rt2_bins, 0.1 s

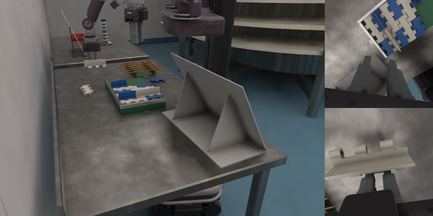R 533 -147 100, 0 0 -100, 98 18 0, 18. L 269 257 311, -1 -1 -100, -49 -87 1, 30. Base. Camera 254 1313 520, -7 -89 -44, -100 8 0

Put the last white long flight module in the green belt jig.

0 110 141 128 128 128 131 255 128 128 128 128 128 128 174 128 128 128
